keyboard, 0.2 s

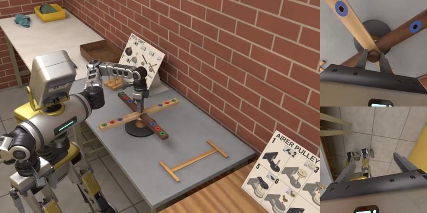R -380 808 682, 0 100 0, -58 0 -81, 110. L -95 964 1415, 0 100 0, 24 0 97, 32. Base. Camera 1093, 1 56 83, 100 -1 0

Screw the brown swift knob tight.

L> z15
